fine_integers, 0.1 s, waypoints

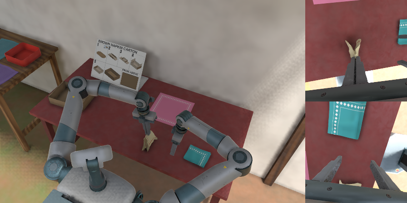R 550 -159 896, 0 10 -99, -100 -1 0, 88. L 549 19 928, 1 -14 -99, 3 -99 14, 2. Base. Camera -333 -410 2158, 65 30 -70, 43 -90 2
54980,-15945,89586,-21837,21550,1169,8797,54921,1897,92825,29964,432,54,195,0,0,0

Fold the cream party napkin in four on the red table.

54980,-15969,89597,-21880,21586,1092,8797,54952,3181,92007,29295,434,-14,52,-7,-58,-1
